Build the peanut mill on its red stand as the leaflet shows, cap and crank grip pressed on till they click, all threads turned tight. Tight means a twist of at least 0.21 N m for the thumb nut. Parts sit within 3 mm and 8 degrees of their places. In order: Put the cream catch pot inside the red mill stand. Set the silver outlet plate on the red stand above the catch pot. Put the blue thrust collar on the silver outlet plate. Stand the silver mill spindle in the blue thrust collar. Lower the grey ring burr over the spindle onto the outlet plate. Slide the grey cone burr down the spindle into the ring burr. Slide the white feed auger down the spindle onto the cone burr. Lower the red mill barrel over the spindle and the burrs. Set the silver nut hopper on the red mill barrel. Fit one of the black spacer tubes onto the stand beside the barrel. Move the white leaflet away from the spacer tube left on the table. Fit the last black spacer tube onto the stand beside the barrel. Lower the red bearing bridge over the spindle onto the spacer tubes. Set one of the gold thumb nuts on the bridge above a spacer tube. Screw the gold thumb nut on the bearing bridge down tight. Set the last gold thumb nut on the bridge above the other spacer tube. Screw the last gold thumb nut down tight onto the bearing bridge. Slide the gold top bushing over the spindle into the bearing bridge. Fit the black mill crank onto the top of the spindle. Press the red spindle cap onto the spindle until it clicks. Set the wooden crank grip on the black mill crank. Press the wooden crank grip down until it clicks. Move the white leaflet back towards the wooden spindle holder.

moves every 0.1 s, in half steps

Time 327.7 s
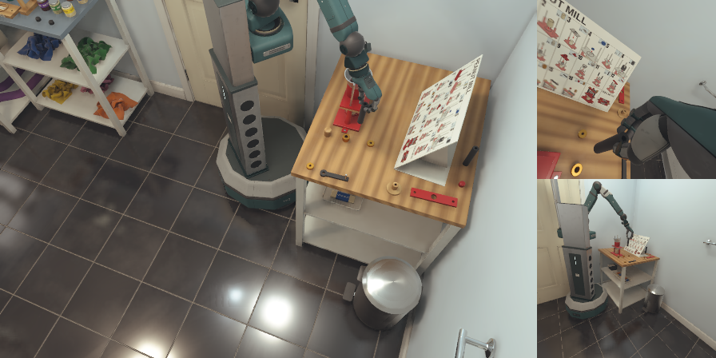C559 R570775490491599510564513424013t515531624i524559625m506560625e511665555

R493400554502494501500
R489408564502492501500
R488414572502490501500
R483424579502490501500
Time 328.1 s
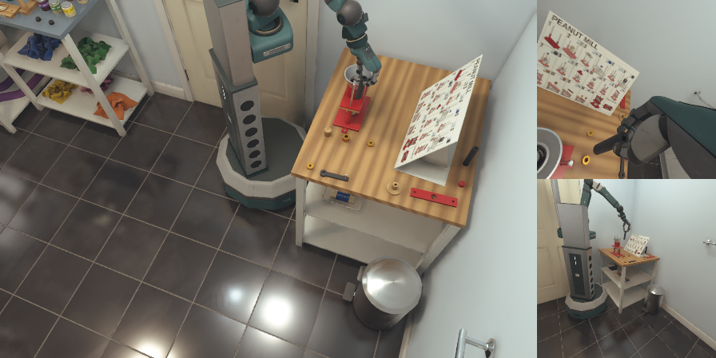C559 R568757503491599510568514428013t515531624i524559625m506560625e499658570

R484436582502490501500
R485452570502490501500
R491468555502492501500
R495488531
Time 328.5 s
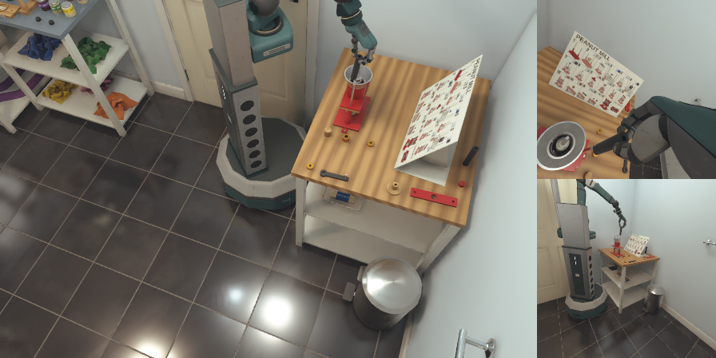C559 R564748516490599509572514432013t515531624i524559625m506560625e488655582

R501504513
R502510504
R502508501
hold
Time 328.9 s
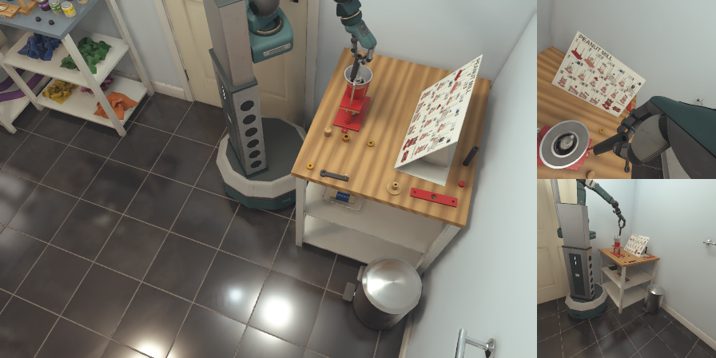C559 R564749517490599510572514433013t515531624i524559625m506560625e488655583

hold
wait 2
R502508501493498495500
R500516503489496492500
R500520503490496493500
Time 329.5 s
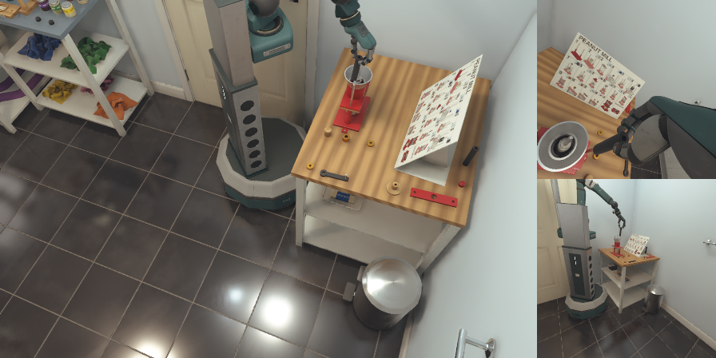C559 R565750517492599507573511433013t515531624i524559625m506560625e487655583

R500520503493498495500
R502520501497498498500t502516495i498490496m500490495
R500520500
R500512500
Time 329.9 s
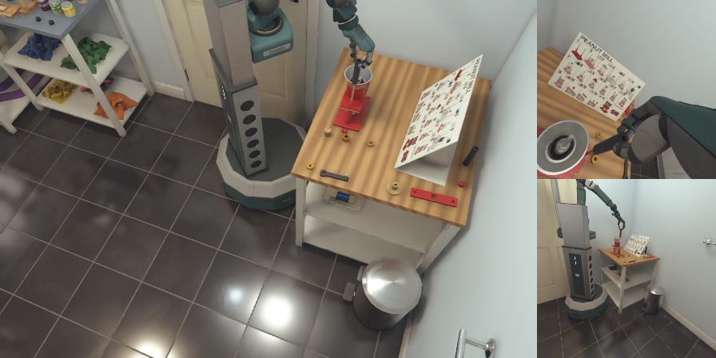C559 R565755517494600503575506434013t515531624i524559625m506559625e488655583

hold
hold
hold
R500522500
R500544500
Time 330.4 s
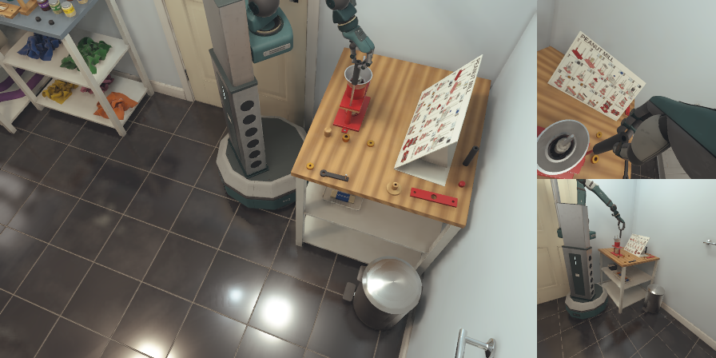C559 R565757517495600503575506434013t515531624i524559625m507559625e489655582

R500564500
R502568501
R500572500
R500572500
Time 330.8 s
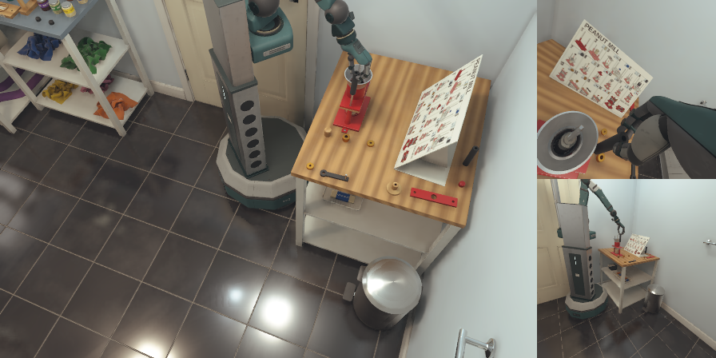C559 R565770517494600503575506434013t515531624i524559625m507559625e496656575

R500570500
R500564503
R500550500
R500534500
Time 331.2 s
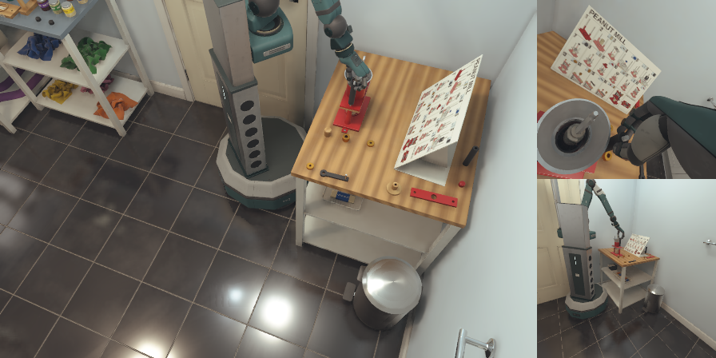C559 R565783517494600503575506434013t515531624i524559625m507559625e504659568

R500518500
hold
hold
hold
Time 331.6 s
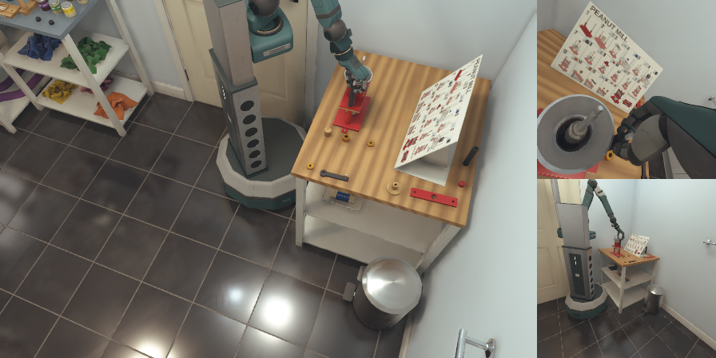C559 R565786517494600503575506434013t515531624i524559625m507559625e506660566

Rt501508498i499495499m499495498
Rt500499500i500499500m500499500
Rt500498500i500502500m500502500
Rt500496500i500504500m501504500
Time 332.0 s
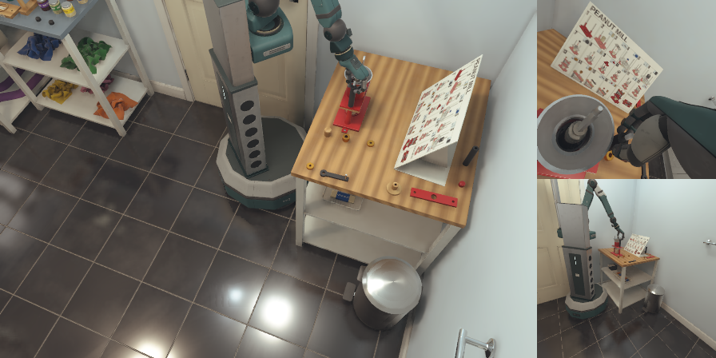C559 R565786517494600503575506434017t515528624i524560625m506561625e506660566

Rt500493500i500510500m500510500
Ri500510500m500510500
Rt500497500i500507500m500507500
Rm500502500
